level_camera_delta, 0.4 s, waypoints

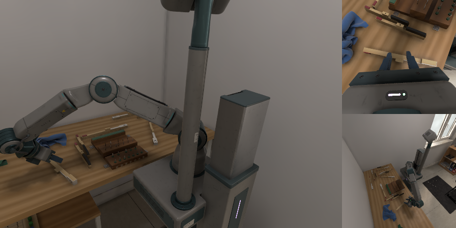R -464 575 753, 25 75 61, 93 0 -38, 41. Base. Camera 649, 2 41 91, 100 -5 0

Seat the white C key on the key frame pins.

R494510495506534496500
